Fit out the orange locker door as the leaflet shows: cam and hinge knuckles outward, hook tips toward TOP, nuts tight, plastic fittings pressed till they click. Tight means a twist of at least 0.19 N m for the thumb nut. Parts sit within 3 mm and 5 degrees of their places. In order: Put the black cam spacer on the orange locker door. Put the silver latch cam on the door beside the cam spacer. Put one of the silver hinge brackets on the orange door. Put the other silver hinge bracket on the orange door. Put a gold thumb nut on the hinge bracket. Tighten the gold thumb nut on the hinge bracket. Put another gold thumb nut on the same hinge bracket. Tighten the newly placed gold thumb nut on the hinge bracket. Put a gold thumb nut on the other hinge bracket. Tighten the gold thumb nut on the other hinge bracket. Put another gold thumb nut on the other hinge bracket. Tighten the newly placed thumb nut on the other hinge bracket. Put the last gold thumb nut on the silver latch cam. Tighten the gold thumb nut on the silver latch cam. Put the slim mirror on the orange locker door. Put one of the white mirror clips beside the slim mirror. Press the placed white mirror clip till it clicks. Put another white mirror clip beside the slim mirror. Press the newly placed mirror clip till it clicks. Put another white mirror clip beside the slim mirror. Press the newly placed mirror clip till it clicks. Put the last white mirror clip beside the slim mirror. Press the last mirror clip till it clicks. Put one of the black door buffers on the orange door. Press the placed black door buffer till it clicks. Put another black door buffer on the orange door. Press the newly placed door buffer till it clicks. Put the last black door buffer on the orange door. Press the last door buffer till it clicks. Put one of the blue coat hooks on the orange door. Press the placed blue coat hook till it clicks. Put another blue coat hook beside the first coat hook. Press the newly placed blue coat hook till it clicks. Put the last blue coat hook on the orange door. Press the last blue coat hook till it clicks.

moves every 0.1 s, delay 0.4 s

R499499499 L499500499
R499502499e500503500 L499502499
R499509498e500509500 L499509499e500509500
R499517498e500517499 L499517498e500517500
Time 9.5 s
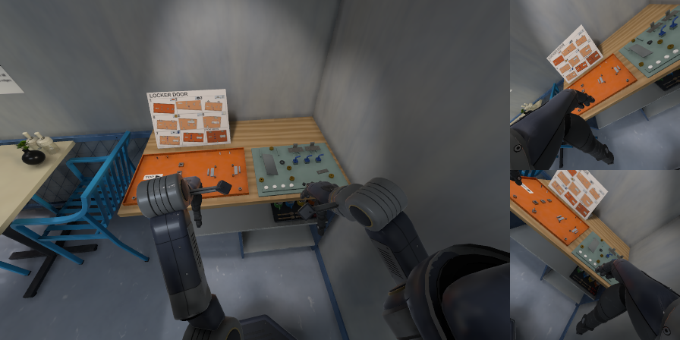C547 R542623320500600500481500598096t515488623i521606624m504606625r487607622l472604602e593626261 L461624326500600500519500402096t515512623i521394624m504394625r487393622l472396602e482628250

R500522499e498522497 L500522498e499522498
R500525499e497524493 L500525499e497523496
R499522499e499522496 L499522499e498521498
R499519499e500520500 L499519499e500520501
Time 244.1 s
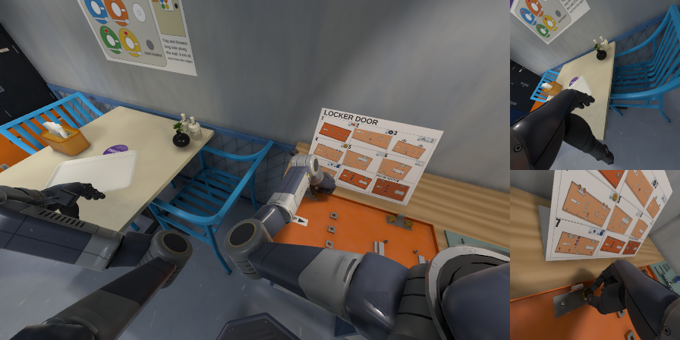C547 R564661366500600499588501547000t515536624i516559626m506544575r490540566l478539560e501605287 L396615313499600500519500402096t515512623i521394624m504394625r487393622l472396602e453615285

R499502499500459500500
R499507498500476501500
R499510498500498501500
R499506499500523501500
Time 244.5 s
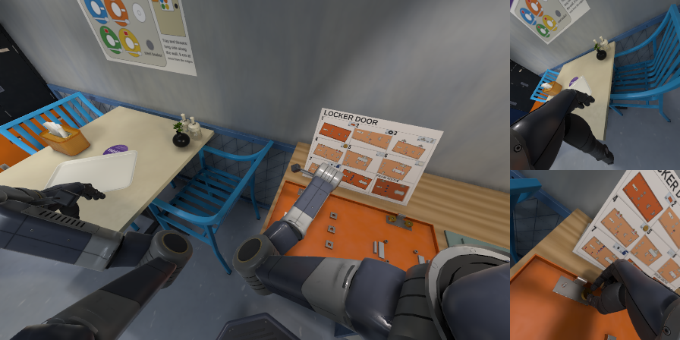C547 R565661366501600500533500594000t515536624i516559626m506544575r490540566l478539560e509617282 L396615313499600500519500402096t515512623i521394624m504394625r487393622l472396602e453615285

R499505498499540501500i500501500e471478499
R499505498499544500500t501500500e470471504
R499506498499542500500
R499506498499541501500
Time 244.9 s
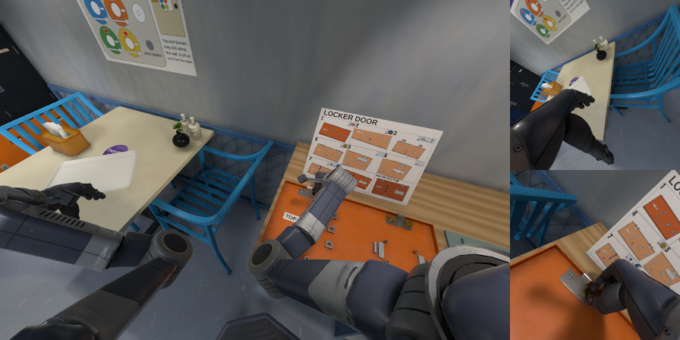C547 R565662366500600501521499598000t514536624i516558626m506544575r490540566l478539560e512620282 L396615313499600500519500402096t515512623i521394624m504394625r487393622l472396602e453615285

R499505498499541501500t502499500
R500506498499543501500
R500505498499545500500
R499505499499551501500
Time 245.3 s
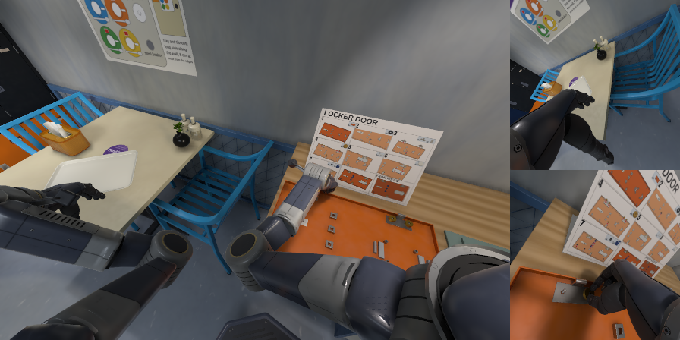C547 R565663366500600501580499560000t514536624i516558625m506544575r490540566l478539560e501607285 L396615314499600500519500402096t515512623i521394624m504394625r487393622l472396602e453615286

R499505499499557501500
R500506499499559501500e542475551
R500505499499553500500e548475546
R500504499499531500500
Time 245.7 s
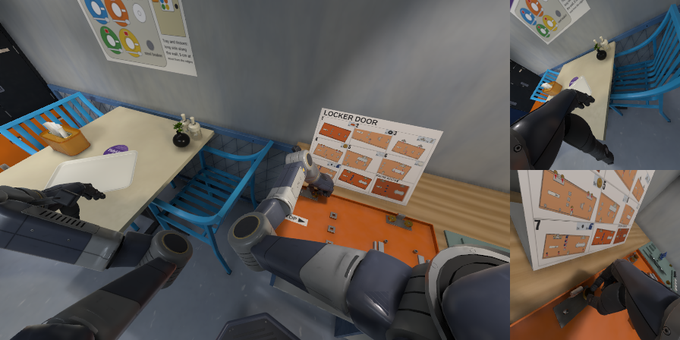C547 R565663366500600501600500495000t515535624i516558625m506544575r490540566l478539560e505602295 L396615314500600500519500402096t515512623i521394624m504394625r487393622l472396602e453615286

hold
R500504498500502501500t501500501
Rt501501501i499503501
R500504499
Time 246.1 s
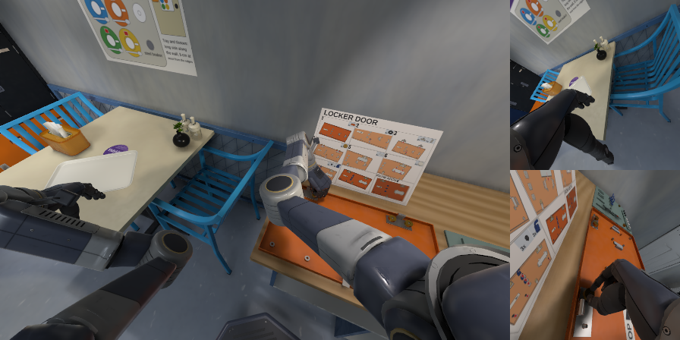C547 R565663366501600500574499433000t515535624i516557625m506544575r490540566l478539560e518594310 L396615314499600500519500402096t515512623i521394624m504394625r487393622l472396602e453615286

R500502499500490500500
R500498499500468500500
R501495500500451500500e458518462
R501495500500445500500t499499500i499502500e462518457
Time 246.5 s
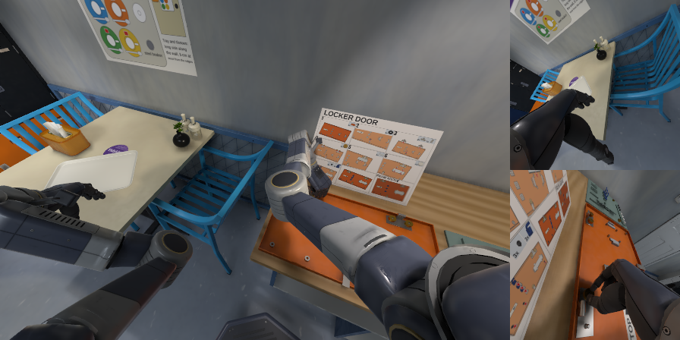C547 R565662366500600500572500430000t515536625i516557625m506544575r490540566l478539560e521593312 L396615313499600500519500402096t515512623i521394624m504394625r487393622l472396602e453615286

R501496499500445499500t499500499i500500499e471517458
R501498498501448499500i500499499e481516464
R501499498501452499500i500499500e496526468
R501499499500454499500e509532473
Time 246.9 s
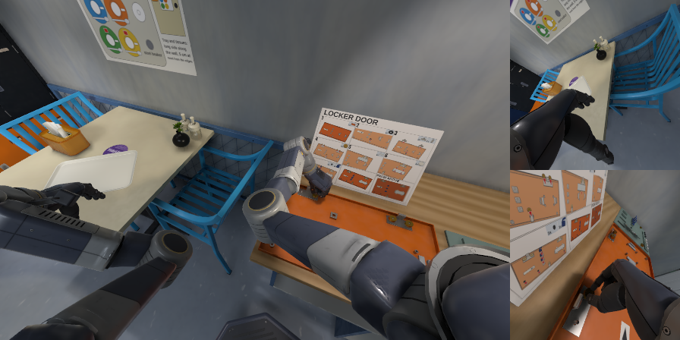C547 R564661366499600500599501487001t516536625i516560626m506544575r490540566l478539560e506600297 L396615313499600500519500402096t515512623i521394624m504394625r487393622l472396602e453614285

R500499500500456500500
R500502500500463500500
R500511498500479500500
R500517497
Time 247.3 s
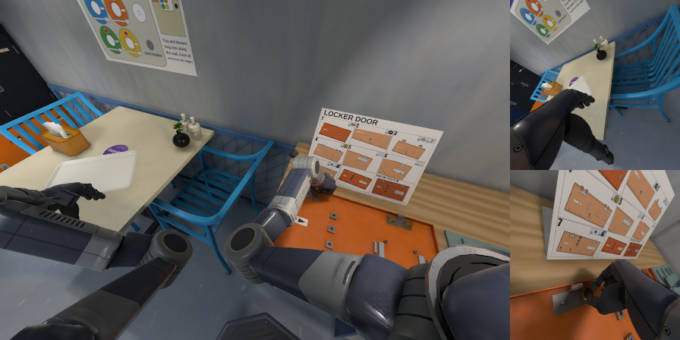C547 R565661366500600500586500551000t515536624i516559625m506544575r490540566l478539560e501607286 L396615313499600500519500402096t515512623i521394624m504394625r487393622l472396602e453615285

R499516497500499501500
R498518496499505501500
R499518497497522502500
R499519497496536503500t500499501
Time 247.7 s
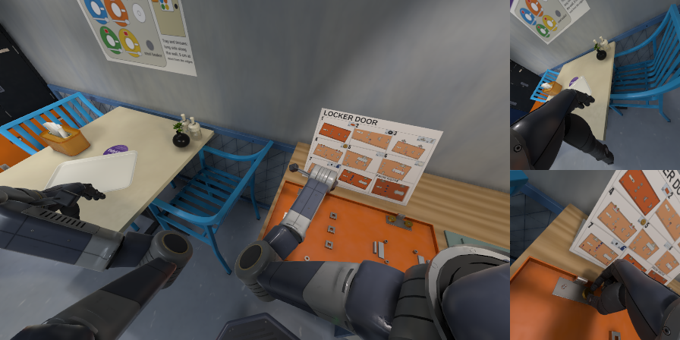C547 R565663366501600501557499582000t515536624i516557625m506544575r490540566l478539560e506616280 L396615313499600500519500402096t515512623i521394624m504394625r487393622l472396602e453615285

R499519497497542502500
R498519496497545502500
R499519497498548502500t502498501
R499519497498552502500
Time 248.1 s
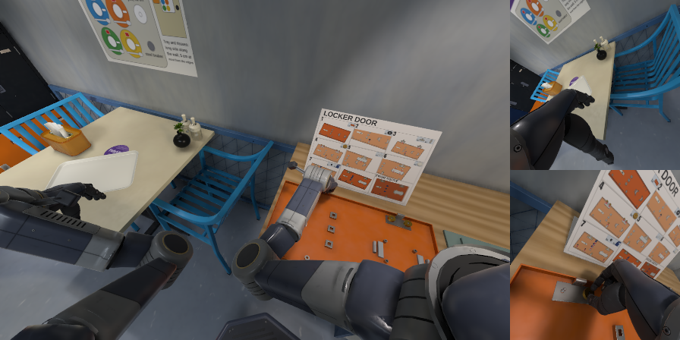C547 R565663367501600502573498568000t514536624i516558625m506544575r490540566l478539560e505615282 L396615314500600500519500402096t515512623i521394624m504394625r487393622l472396602e454615287

R499519497498556502500t503498501
R499519497498558502500t504498501e539476550
R499518497498554502500e548476547
R499517497499534502500t507499501i499503502
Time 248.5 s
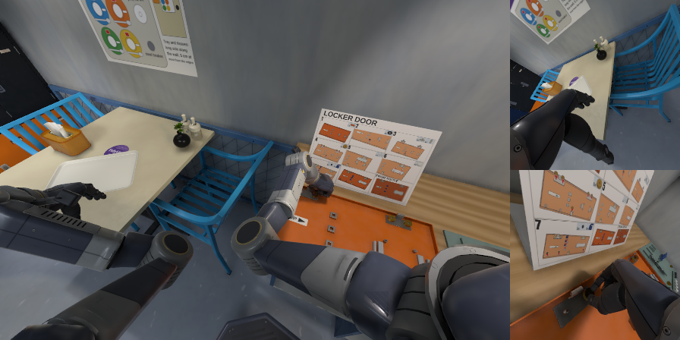C547 R565663367501600502600499506000t513536624i516558625m506544575r490540566l478539560e505607291 L396615314500600500519500402096t515512623i521394624m504394625r487393622l472396602e454615287

Rt509499501i499504502
Rt511499501i498505502
Rt513500501i498507502
R497515498t513501501i497508502
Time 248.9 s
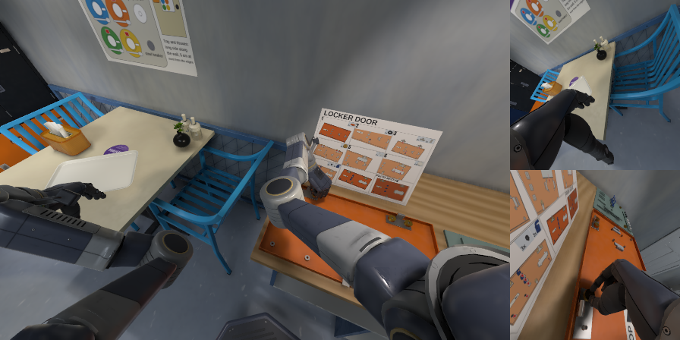C547 R566663367502600501575499434000t509535624i517555624m506544575r490540566l478539560e519596311 L396615314500600500519500402096t515512623i521394624m504394625r487393622l472396602e454615286

R498505500499501502500t514501501i497509502
R498495501499498502500t515501500i497509502
R500494500499484500500i498508502
R501495499500469499500t504499500i499504501e471512476
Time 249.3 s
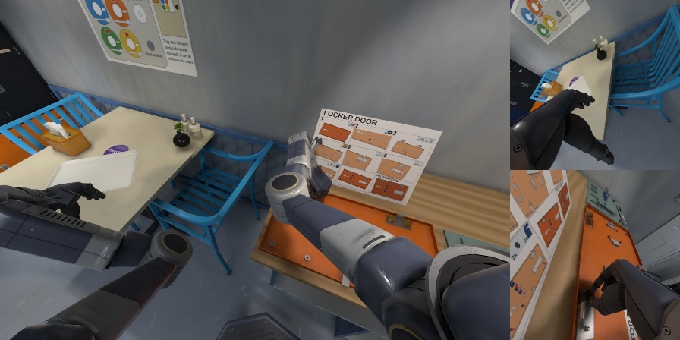C547 R565663367501600501572500431000t510535624i517554625m506544575r490540566l478539560e522595313 L396615314500600500519500402096t515512623i521394624m504394625r487393622l472396602e454615287

R500496498501463500500t499498500i500497499e469514470
R499497498501461500500i501495499e474517468
R499499499500460499500t494498501i501496499
R501501499500463499500t492500500e484514472
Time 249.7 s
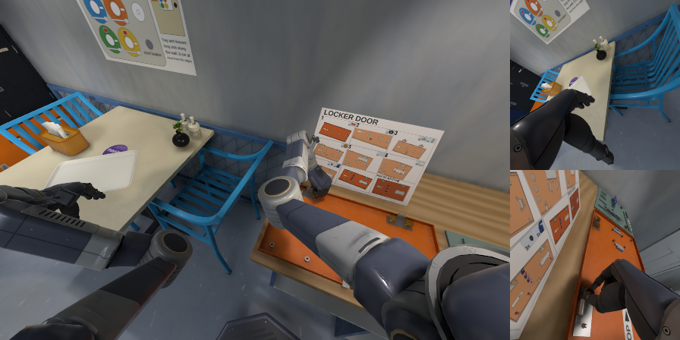C547 R564661365500600500587500450002t525537624i515564627m506544575r490540566l478539560e514597305 L396615313499600500519500402096t515512623i521394624m504394625r487393622l472396602e453614285

R501509498500478500500
R500516497500493500500
R500515497
R500518497499503501500t498501500
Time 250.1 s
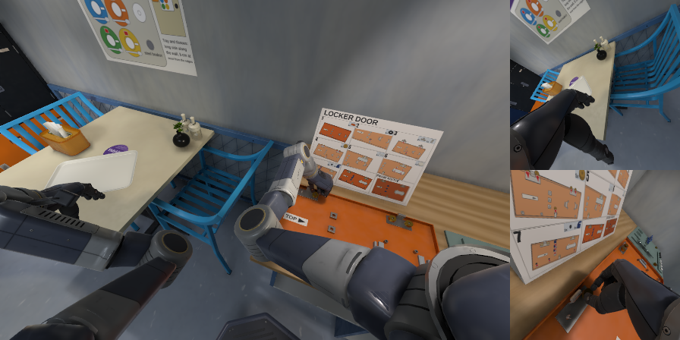C547 R564661366500600500600500500002t521535625i516559626m506544575r490540566l478539560e506603295 L396615313499600500519500402096t515512623i521394624m504394625r487393622l472396602e453615285

R500518497498517501500
R500518497498532502500
R500518496498540502500t499500500
R499518496498541502500e528484536
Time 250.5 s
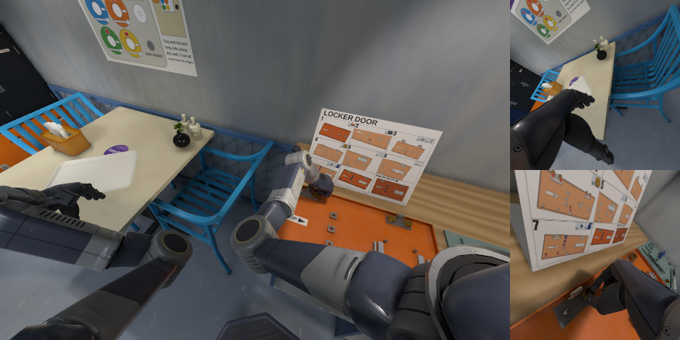C547 R565663367501600502599499513000t517535624i516558625m506544575r490540566l478539560e504606291 L396615314500600500519500402096t515512623i521394624m504394625r487393622l472396602e454615287

R499518495498541502500t504500501e534482536
R498518495498538503500t507501501i498504501
R497517495498524503500
R496517495499509502500t510502501i497506502
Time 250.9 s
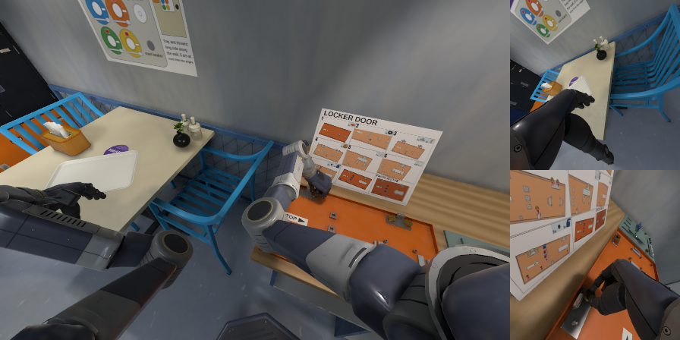C547 R565663367502600502594499467000t510535624i517556625m506544575r490540566l478539560e510602300 L396615314500600500519500402096t515512623i521394624m504394625r487393622l472396602e454615286

Rt512502501i497507502
Rt513503500i496508502
R496514496t517499500i495513502
R496497497t519489500i494523501
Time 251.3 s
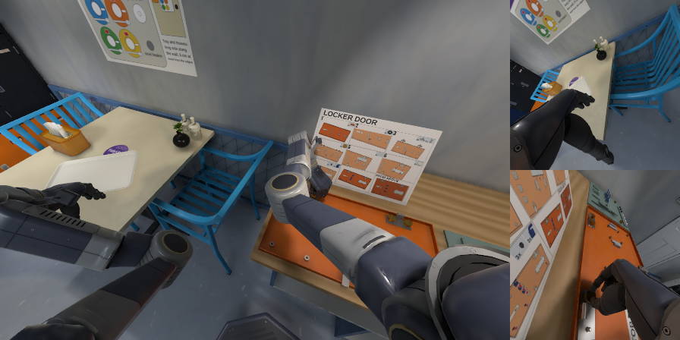C547 R565663367502600501572500431000t506535624i517554624m506544575r490540566l478539560e522595313 L396615314499600500519500402096t515512623i521394624m504394625r487393622l472396602e453615286

R499478498t518486500i494526501
R510467492t506487500i498512500
R518470481500500500500t500491500i501498499e484494493
R530478466500498500500t492499501i502493500e483502488
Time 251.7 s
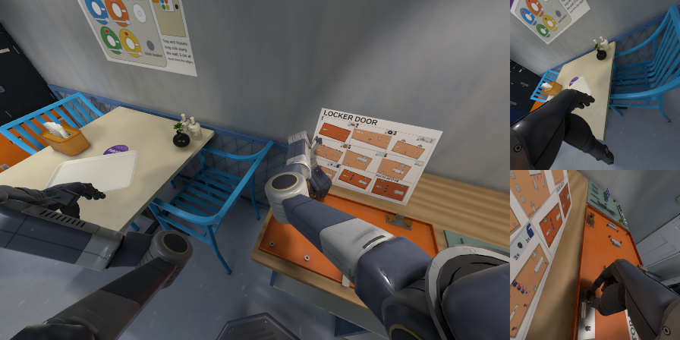C547 R565663366501600501572500431001t513535624i516558625m506544575r490540566l478539560e522595312 L396615314500600500519500402096t515512623i521394624m504394625r487393622l472396602e453615286

R539483457500495500500t492501501i502494500e484510484
R546490451499491499500t494502500e488516482
R549496448499488499500i500498500e493519483
R550499446500487500500e498520485
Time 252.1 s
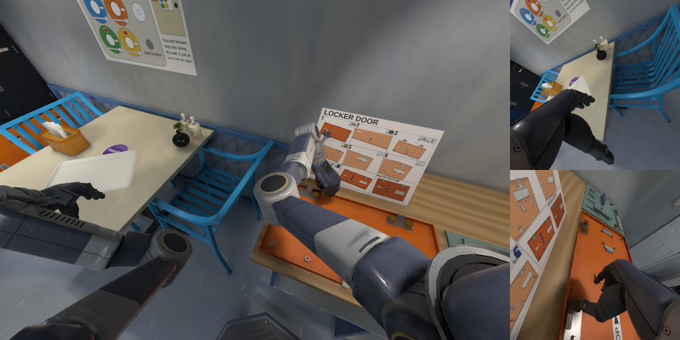C547 R570652360499600500573501431024t523521624i514575625m506544575r490540566l478539560e515592309 L396615313499600500519500402096t515512623i521394624m504394625r487393622l472396602e453614285

R550500446500487500500e503519489
R550499446500486499500e508517494
R549500447500486499500e514516498
R549500447499486499500e521515503
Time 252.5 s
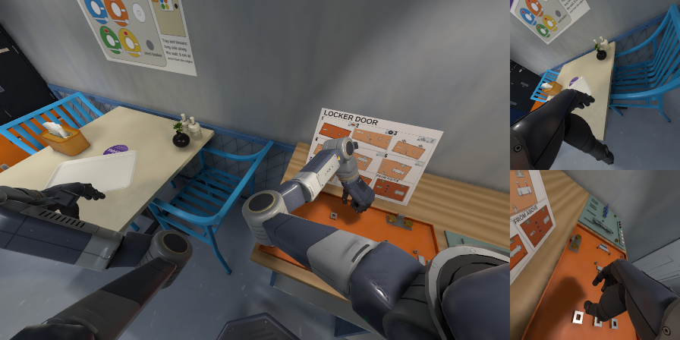C547 R590648338500600500582501443020t515522624i515571626m506544575r490540566l478539560e509599301 L396615313499600500519500402096t515512623i521394624m504394625r487393622l472396602e453615285

R549500447499486500500
R549500446500486500500
R549500447500486499500
R547502449500487499500
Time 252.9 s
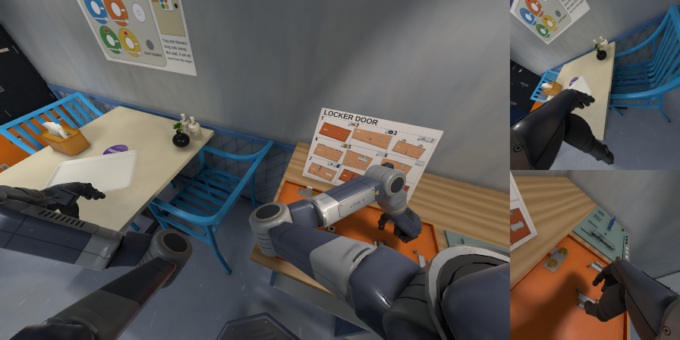C547 R615648312500600500593500464020t515522624i515571626m506544575r490540566l478539560e515608299 L396615313499600500519500402096t515512623i521394624m504394625r487393622l472396602e453614285

R544505452500488500500
R539512458500491500500
R533519465500494500500
R526521471500496500500
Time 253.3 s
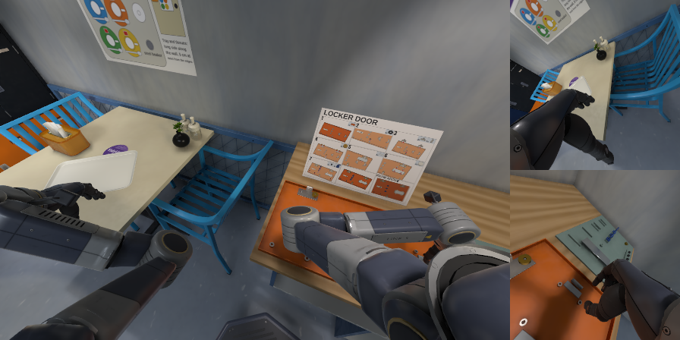C547 R634648292500600500598500481020t515522624i515571626m506544575r490540566l478539560e530613302 L396615313499600500519500402096t515512623i521394624m504394625r487393622l472396602e453614285

R521521477
R514521485
R507519492501499499500e504504494
R502514496
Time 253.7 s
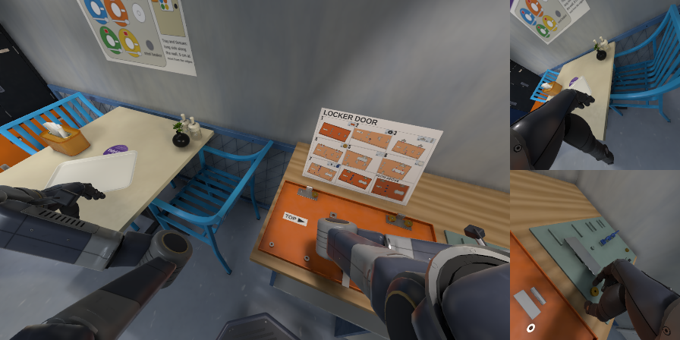C547 R651655273500600500600500494020t515522624i515571626m506544575r490540566l478539560e555622298 L396615314499600500519500402096t515512623i521394624m504394625r487393622l472396602e453615286

R500508499500500500500
R499504500
R500501500
hold
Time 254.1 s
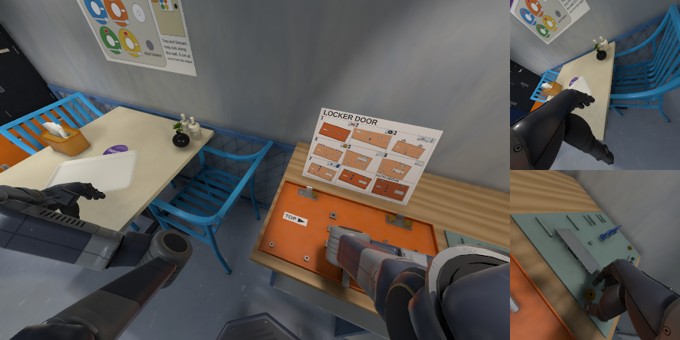C547 R656662268500600500600500495020t515522624i515571626m506544575r490540566l478539560e559624295 L396615314499600500519500402096t515512623i521394624m504394625r487393622l472396602e453615286

hold
R499500498
R498500498
hold
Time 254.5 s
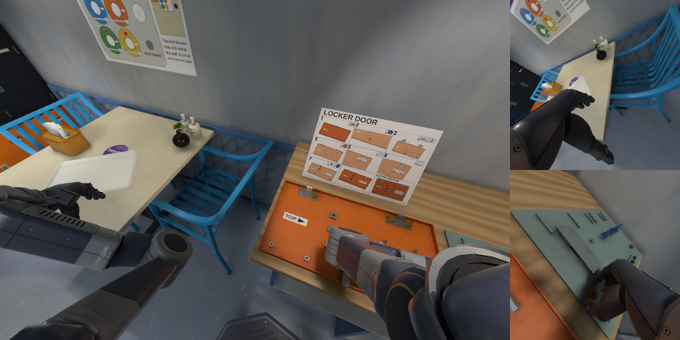C547 R656664268500600500600500495020t515522624i515571626m506544575r490540566l478539560e559624294 L396615314499600500519500402096t515512623i521394624m504394625r487393622l472396602e453615286

R499500499
hold
hold
hold
hold
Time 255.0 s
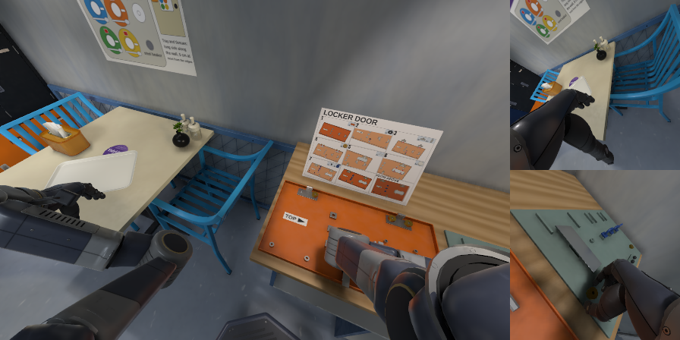C547 R655664268500600500600500495020t515522624i515571626m506544575r490540566l478539560e558625294 L396615314499600500519500402096t515512623i521394624m504394625r487393622l472396602e453615286

hold
R499500499
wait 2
Rt500503500i500495500
Rt500509500i500494500
Ri500494500
Rt500503500i500495500
Rt500499500i500498499
Rt500504499i501493498m500500499r500500499l500500499
Rt501511497i502489497m500500497r500500497l501500497
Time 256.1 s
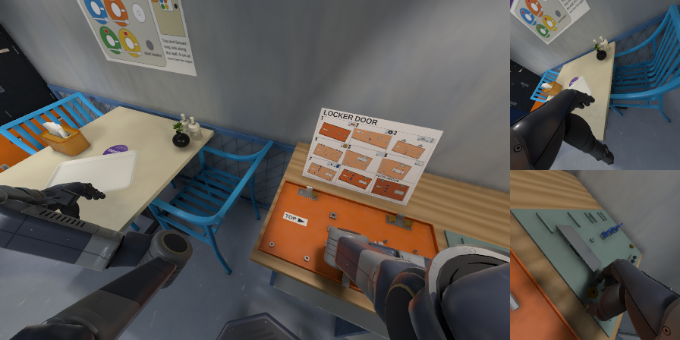C547 R655664268500600500600500495015t515526624i515567626m506544575r490540566l478539560e558625294 L396615314499600500519500402096t515512623i521394624m504394625r487393622l472396602e453615286

Rt502515496i502487496
Rm500500497r500500497l501501497
Rt501514496m500500497r500500497l501500497
Rm500500497r500500497l500500498
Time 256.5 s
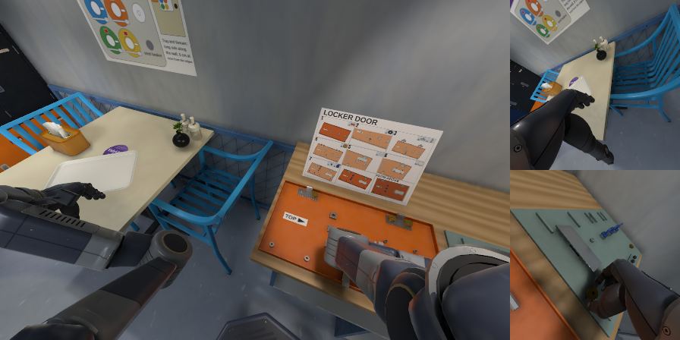C547 R655664268500600500600500495011t515528624i515564625m506544574r490540566l478539560e558625294 L396615314499600500519500402096t515512623i521394624m504394625r487393622l472396602e453615286

Rm500500497r500500497l500500498
Rm500500497r500500497l500500498
hold
Rt502514496m500500497r500501498l500501498
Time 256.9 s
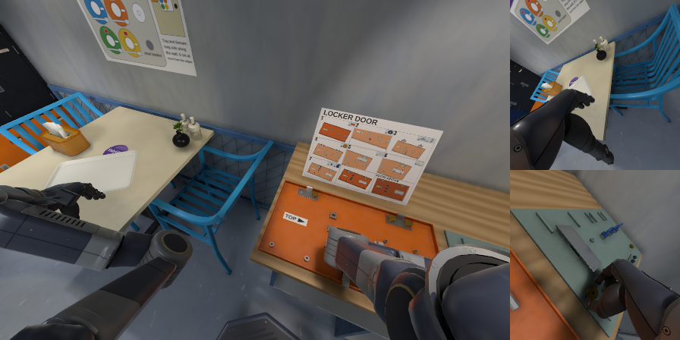C547 R655664268500600500600500495009t515530624i516563625m507544571r490540562l479540556e558625294 L396615314499600500519500402096t515512623i521394624m504394625r487393622l472396602e453615286

hold
R500494499m500500497
R498488500m500501498r499501499l500501499
R490482508500498500500
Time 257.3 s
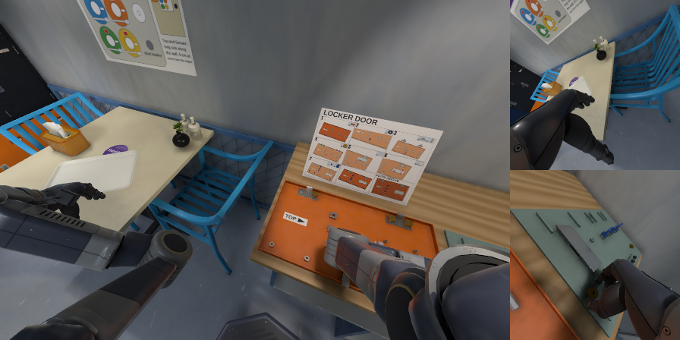C547 R655664268500600500600500495009t515530624i516563625m507544567r491540558l479539553e558625294 L396615314499600500519500402096t515512623i521394624m504394625r487393622l472396602e453615286

R481477518500496500500
R471474528500492500500r500501499l500501499
R463475535500487500500e465498502
R458482539500479500500e462501494
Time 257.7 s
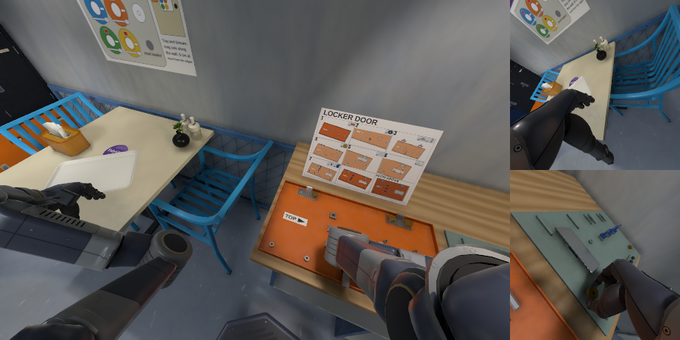C547 R654661269500600500600500495009t515530624i516563625m507545563r490541557l478541552e558624295 L396615314499600500519500402096t515512623i521394624m504394625r487393622l472396602e453615286

R455490543500471501500e463506484
R455496543500468501500e467508478
R457499542500467501500e472507478
R457500542501466501500e478506479
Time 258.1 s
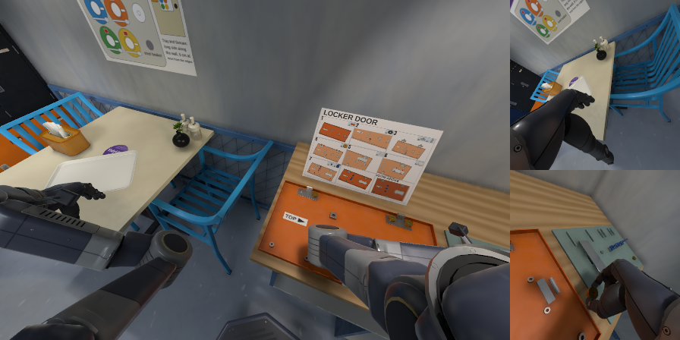C547 R641651282501600500599499511009t515530624i516563625m507545563r490542556l478542551e547623296 L396615314499600500519500402096t515512623i521394624m504394625r487393622l472396602e453615285

R457501542501466501500e483505481
R456501543500466500500e488504484
R456500543500466500500e493504487
R456500543501466501500e498503491
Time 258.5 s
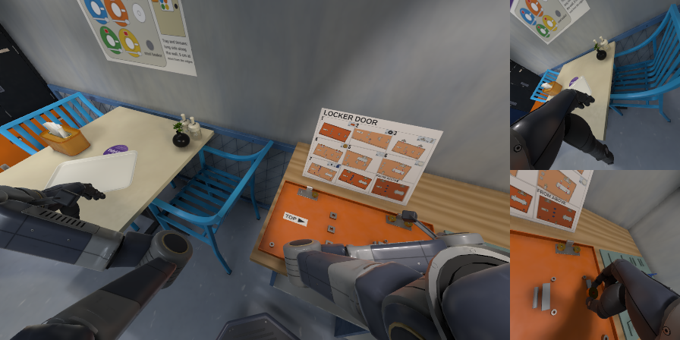C547 R621649302501600499583500556009t515530624i516563625m507545563r490542556l478542551e532626288 L396615313499600500519500402096t515512623i521394624m504394625r487393622l472396602e453615285

R457500542501466501500e501502496
R457500542500467501500e503500502
R457500542500467501500e504497508
R458500542501467501500e503494514
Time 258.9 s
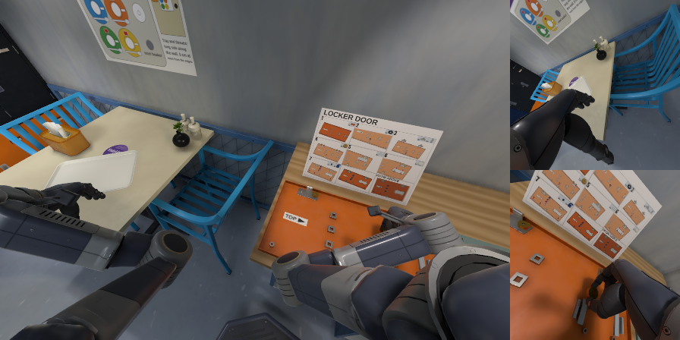C547 R600649323501600500538500593009t515530624i516563625m507545563r490542556l478542551e526629279 L396615313499600500519500402096t515512623i521394624m504394625r487393622l472396602e453615285

R458499542501467500500e502492519
R459500539501469500500e502490520
R462501537500473501500e501489520
R465505535500479500500e500489516
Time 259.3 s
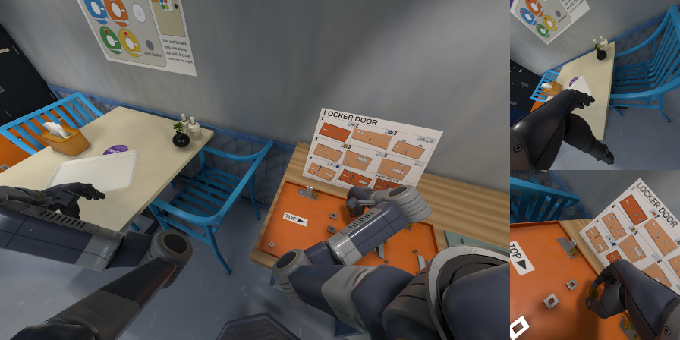C547 R583650340500600499494501600009t515530624i516563625m507545563r490542556l478542551e527629280 L396615313499600500519500402096t515512623i521394624m504394625r487393622l472396602e453615285

R467509532501485500500e497491511
R470510528501491501500
R475511524501495501500
R484514515501497500500
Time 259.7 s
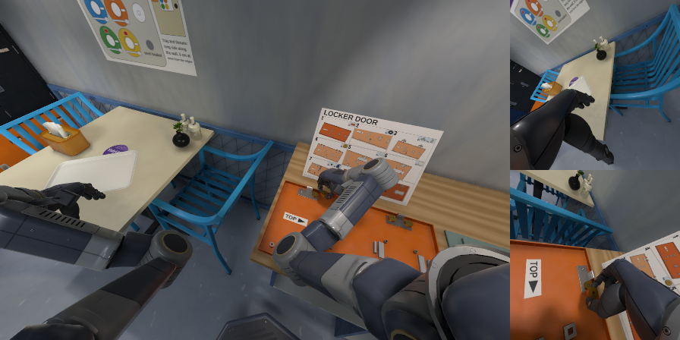C547 R563651360500600499448501585009t515530624i516563625m507545563r490542556l478542551e528623290 L396615313499600500519500402096t515512623i521394624m504394625r487393622l472396602e453615285

R492516507
R497513502t503514496m500500499r500501500
R499508500
R500504499
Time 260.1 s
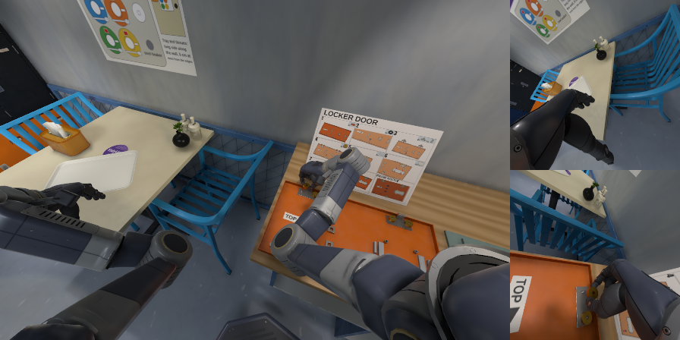C547 R553655370500600500440500580009t515530624i516563625m507545563r490542556l478542551e527621292 L396615313499600500519500402096t515512623i521394624m504394625r487393622l472396602e453615285

hold
hold
hold
hold
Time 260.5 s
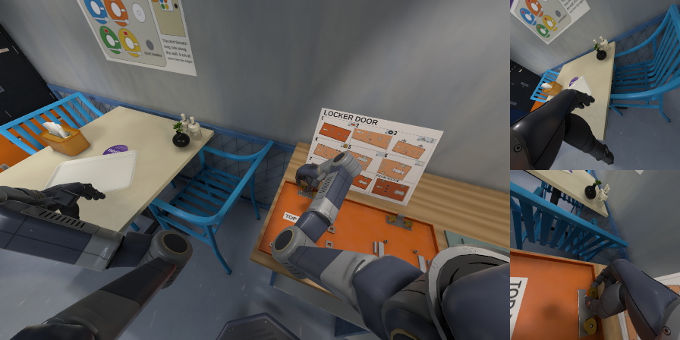C547 R551661371500600500439500579009t516530624i516563625m507545562r490543556l478542551e527622291 L396615313499600500519500402096t515512623i521394624m504394625r487393622l472396602e453615285

hold
R501498499
hold
hold
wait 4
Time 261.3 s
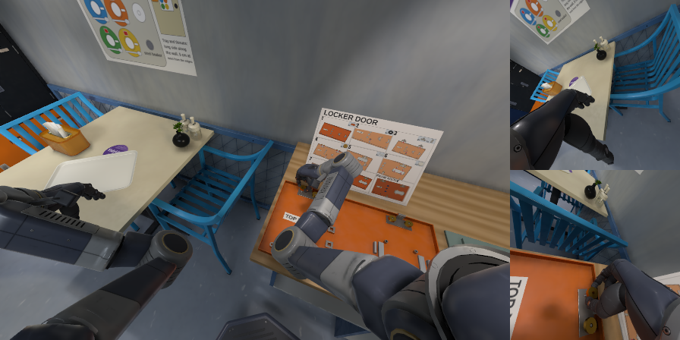C547 R551661371500600500439500579009t516530624i516563625m507545562r490543556l478542551e527622291 L396615313499600500519500402096t515512623i521394624m504394625r487393622l472396602e453615285

R500501498
R501503498
R501504498
R501504499
R500503499
R500502499t500514496
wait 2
